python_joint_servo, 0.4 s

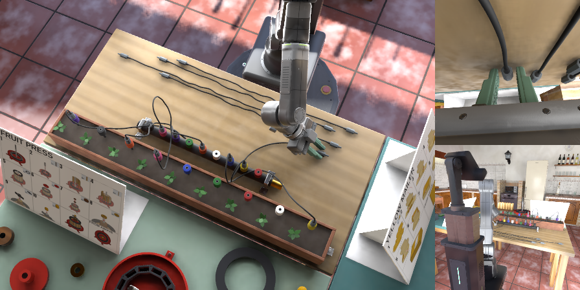R joints -17 24 94 52 58 82, 457 240 16, 2 71 -71, -100 3 0, 24. Torso joints 216. Base. Camera 1107 189 1519, -34 -16 -92, -36 93 -3
arm.servo_j([-0.305, 0.412, 1.639, 0.913, 1.011, 1.424])
arm.gripper.move(0.024)
torso.move(0.216)
base.move(0.000, 0.000, 0.000)

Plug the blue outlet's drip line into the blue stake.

arm.servo_j([-0.316, 0.400, 1.634, 0.885, 1.010, 1.439])
arm.gripper.move(0.000)
